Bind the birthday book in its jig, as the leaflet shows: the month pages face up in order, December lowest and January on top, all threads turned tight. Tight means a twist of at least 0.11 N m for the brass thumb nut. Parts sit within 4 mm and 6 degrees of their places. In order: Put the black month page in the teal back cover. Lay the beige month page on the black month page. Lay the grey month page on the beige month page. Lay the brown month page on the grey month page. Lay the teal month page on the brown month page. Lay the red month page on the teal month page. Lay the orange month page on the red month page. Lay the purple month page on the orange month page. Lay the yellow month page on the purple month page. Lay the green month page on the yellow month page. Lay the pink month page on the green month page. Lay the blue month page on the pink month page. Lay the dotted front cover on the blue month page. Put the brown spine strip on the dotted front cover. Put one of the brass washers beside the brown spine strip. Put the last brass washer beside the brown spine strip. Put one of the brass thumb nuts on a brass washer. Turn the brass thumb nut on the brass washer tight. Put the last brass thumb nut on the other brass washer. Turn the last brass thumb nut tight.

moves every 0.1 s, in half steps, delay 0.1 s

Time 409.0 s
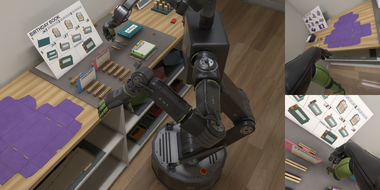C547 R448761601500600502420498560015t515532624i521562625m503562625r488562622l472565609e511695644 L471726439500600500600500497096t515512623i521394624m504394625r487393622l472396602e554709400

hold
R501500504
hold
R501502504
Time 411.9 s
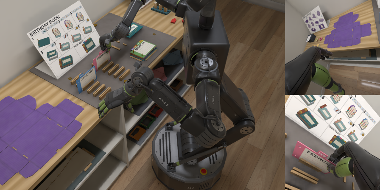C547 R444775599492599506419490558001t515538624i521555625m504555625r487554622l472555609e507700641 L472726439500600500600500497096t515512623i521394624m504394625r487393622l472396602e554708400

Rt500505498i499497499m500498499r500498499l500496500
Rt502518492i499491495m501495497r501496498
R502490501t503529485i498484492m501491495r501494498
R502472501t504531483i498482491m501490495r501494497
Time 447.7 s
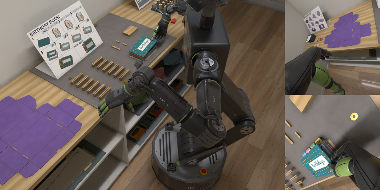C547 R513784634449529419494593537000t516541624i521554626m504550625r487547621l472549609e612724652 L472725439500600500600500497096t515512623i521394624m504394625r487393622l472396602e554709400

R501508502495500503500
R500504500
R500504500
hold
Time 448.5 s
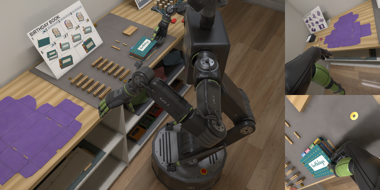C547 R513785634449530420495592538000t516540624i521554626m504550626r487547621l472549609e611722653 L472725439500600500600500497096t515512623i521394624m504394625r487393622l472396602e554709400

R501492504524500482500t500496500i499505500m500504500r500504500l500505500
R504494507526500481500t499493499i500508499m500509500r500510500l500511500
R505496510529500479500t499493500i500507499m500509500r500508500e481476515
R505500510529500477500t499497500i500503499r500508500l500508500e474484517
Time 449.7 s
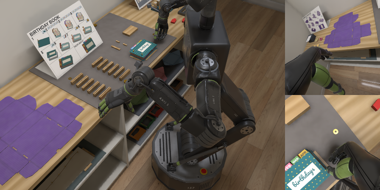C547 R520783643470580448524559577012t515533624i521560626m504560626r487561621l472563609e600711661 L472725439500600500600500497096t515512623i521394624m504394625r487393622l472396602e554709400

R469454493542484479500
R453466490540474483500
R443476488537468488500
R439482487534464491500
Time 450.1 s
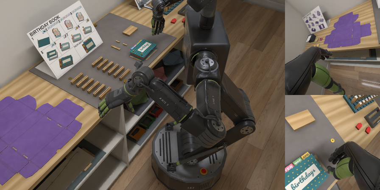C547 R513775643488595472517530594012t515533624i521560626m504560626r487561621l472563609e578711667 L472725439500600500600500497096t515512623i521394624m504394625r487393622l472396602e554709400

R439484487531462492500
R441486487531462492500
R445486488531466492500
R465490492520478495500
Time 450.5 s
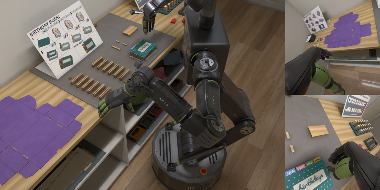C547 R501772641499600494491506599012t515533624i521560626m504560626r487561621l472563609e558713668 L472725439500600500600500497096t515512623i521394624m504394625r487393622l472396602e554709400

hold
hold
hold
hold
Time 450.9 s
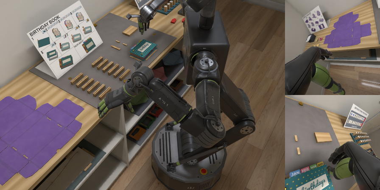C547 R498771640500600500484500599012t515533624i521560626m504560626r487561621l472563609e556713668 L472725439500600500600500497096t515512623i521394624m504394625r487393622l472396602e554709400

hold
R504500501
hold
hold
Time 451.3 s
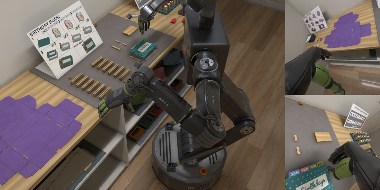C547 R498771640500600500484500599012t515533624i521560626m504560626r487561621l472563609e557713668 L472725439500600500600500497096t515512623i521394624m504394625r487393622l472396602e554709400

hold
Rt500499501i500502501m500499499
Rt499489502i499513502m500492492r500496497l501499499
Rt499473502i497529502m501482475r502482484l504489494
Rt500462499i496538498m501485461r503477464l507477478
Rt501465497i496533496m502493461r502484453l507477460
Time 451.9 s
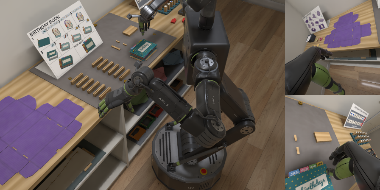C547 R498771640500600500484500599031t514517627i519580628m505547609r489549612l475556606e557713668 L472725439500600500600500497096t515512623i521394624m504394625r487393622l472396602e554709400

Rt501477497i497519496m501499476l502488459
Rm501499490r500501483
Rm500500495l500502492
Rr500501496l500501496
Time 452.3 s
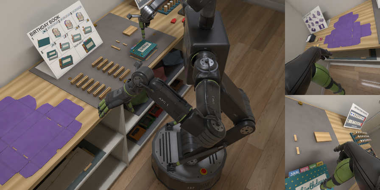C547 R498771640500600500484500599070t515489623i516606624m506542577r490539570l479539562e557713668 L472725439500600500600500497096t515512623i521394624m504394625r487393622l472396602e554709400

hold
Rr500500498l500500498
Rr500501499
hold
Rr500501499
hold
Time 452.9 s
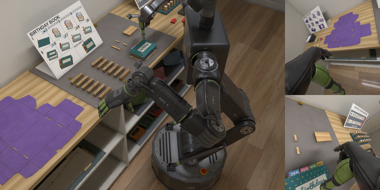C547 R498771640500600500484500599071t516488623i515606624m506544575r490540566l479539560e557713668 L472725439500600500600500497096t515512623i521394624m504394625r487393622l472396602e554709400

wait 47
Rt510501501i501505498m500500503
Rt541531500i503512495m499506524r500499512l500499503
Rt559563485i507527484m497543550r497516541l498504524
Rt548589464i510532476m498596533r493563552l489533543
Rt505590452m499602503r493598525l484572531
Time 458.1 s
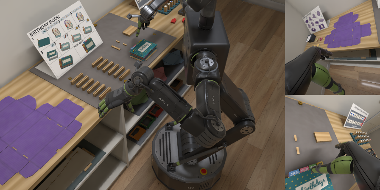C547 R498771640500600500484500599048t576542611i522628612m504582625r488554607l477542584e557713668 L472725439500600500600500497096t515512623i521394624m504394625r487393622l472396602e554709400

Ri505514487m500571478r492584497l485579503
Rt481528483i502505494m501516490r499545481l488546490
Rt489507498i499498502m500498502
Rt495492507i492469522m500464519r502490506l499498501
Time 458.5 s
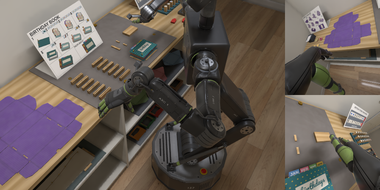C547 R498771640500600500484500599027t560600576i526640601m504645609r482638604l462615593e557713668 L472725439500600500600500497096t515512623i521394624m504394625r487393622l472396602e554709400

Rt491477512i490436529m500419506r504440515l503469512
Rt481463510i493418519m502405473r507407486l512434498
Rt469455499i498435504m502432453r507419456l515429471
Rt474465493r505459449l509454460
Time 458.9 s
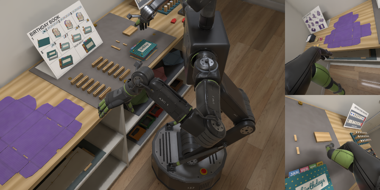C547 R498771640500600500484500599000t540568588i517558627m505548593r488548596l472552593e557713668 L472725439500600500600500497096t515512623i521394624m504394625r487393622l472396602e554709400

Rt482478495i501490497l504486468
Rt491490496m500499494l504499490
R501500498t492493498i498509503m500500496r500500497l502500495
R492500477500496500500t492495498i498511502l501500497e470496497
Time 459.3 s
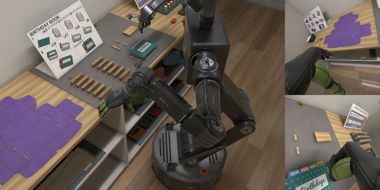C547 R498771640500600500484500599000t530550585i519539621m506544576r490540567l477538563e557713668 L472725439500600500600500497096t515512623i521394624m504394625r487393622l472396602e554709400

R480500446500490500500t493493498i497511504
R467498413500484500500t494495495i497511503
R460502388500480500500t497496497
R455502376500480500500t498498498e360496443
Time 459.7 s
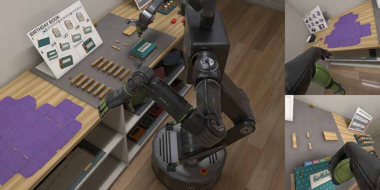C547 R492771623500600500474500596000t524544582i517549624m506544574r490540566l477538560e537714663 L472725439500600500600500497096t515512623i521394624m504394625r487393622l472396602e554709400

R456504373498478499500t498499499i499505501e361468426 Le498500499
R455502376500478500500i500499500e373464415
R457502377500478500500i500499500
R459506376501478502500
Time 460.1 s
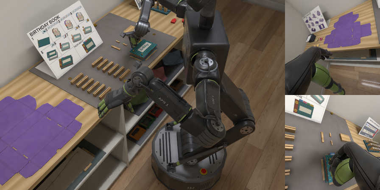C547 R482772596500600501458499591000t522543581i517550625m506544574r490540566l477538560e509709644 L471725439500600500600500497096t515512623i521394624m504394625r487393622l472396602e554708400

R459514376505478506500t500501500
R459522378510478509500i500499500
R460528378514478510500
R462532379515478513500t499501499
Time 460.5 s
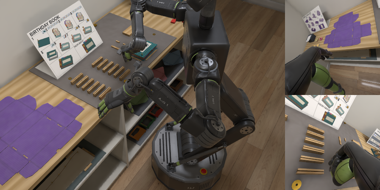C547 R472777569494599508445490583000t522544581i517549624m506544574r490540566l477538560e492713617 L471726439500600500600500497096t515512623i521394624m504394625r487393622l472396602e554708400

R462532379514478515500i500498500
R462532381514478515500
R462530381515478513500i500499500e494528371
R467526399512482510500e505544395
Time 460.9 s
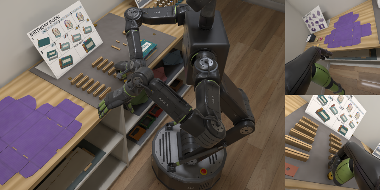C547 R463784542483597518434475571000t521544580i517548625m506544574r490540566l477538560e487718587 L472726439500600500600500497096t515512623i521394624m504394625r487393622l472396602e554709400

R476520424508486509500e512552429
R487510459504492507500e511538464
hold
R499500504
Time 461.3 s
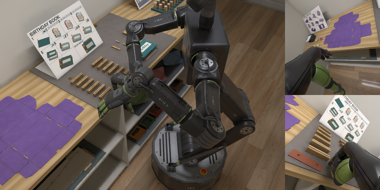C547 R460787531478595521431469565000t521544580i517548625m506544574r490540566l477538560e489725577 L472726439500600500600500497096t515512623i521394624m504394625r487393622l472396602e554708400

hold
hold
R497506489e504512485
R490518470e511528468
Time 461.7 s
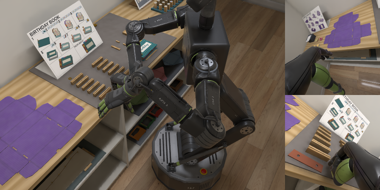C547 R459788530477595521431469565000t521544580i517548625m506544574r490540566l477538560e489727576 L472726439500600500600500497096t515512623i521394624m504394625r487393622l472396602e554709400

R489524466e516540467
R491522474e516540473
R498520487e514536487
R501518496500498500500e510528493
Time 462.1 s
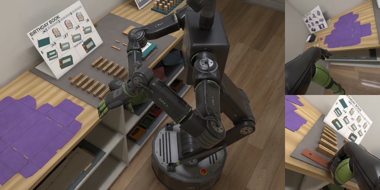C547 R457793524478595521431469565000t521544580i517548625m506544574r490540566l477538560e493735571 L472726439500600500600500497096t515512623i521394624m504394625r487393622l472396602e554709400

R502512501
hold
hold
R509502513
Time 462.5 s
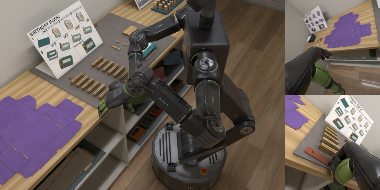C547 R457795524477595521430469564000t521544580i517548625m506544574r490540566l477538560e493737571 L472726439500600500600500497096t515512623i521394624m504394625r487393622l472396602e554709400

R516502523
R523502536e492494529
R526502545e489482532
R530502548e487474530
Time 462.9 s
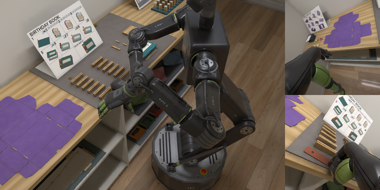C547 R461795530477595521430469564000t521544580i517547624m506544574r490540566l477538560e491735577 L472726439500600500600500497096t515512623i521394624m504394625r487393622l472396602e554709400

R530502548e489474532
R530502546e491480531
R530502546e492480527
R530502546i500501500e493478525
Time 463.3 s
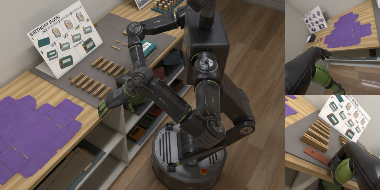C547 R467795539477595521430469564000t521544580i517547624m506544574r490540566l477538560e489730583 L472726439500600500600500497096t515512623i521394624m504394625r487393622l472396602e554709400

R528500546e495478526
R521484535e494470521
R513466527e492458512
R513460529e493456517
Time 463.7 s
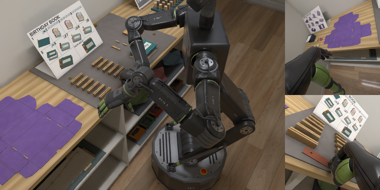C547 R471792547477595521430469564000t521544580i518546624m506544574r490540566l477538560e488723588 L472726439500600500600500497096t515512623i521394624m504394625r487393622l472396602e554709400

R516466532i500502501e496462522
R512482522e498478514
R505494510e499492504
Re499498496
